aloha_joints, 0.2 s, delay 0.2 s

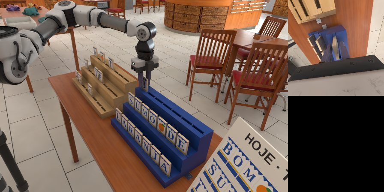R joints -44 107 92 107 75 83 29, 714 -84 184, 0 0 -100, 100 0 0, 26. Torso joints 660. Base. Camera 269 -709 592, 49 69 -52, 82 -57 2
[-0.767, 1.861, 1.613, 1.864, 1.306, 1.451, 0.498, 0.24, 0.660, 0.000, 0.000, 0.000]

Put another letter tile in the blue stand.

[-0.807, 1.920, 1.507, 1.838, 1.220, 1.540, 0.536, 0.24, 0.660, 0.000, 0.000, 0.000]
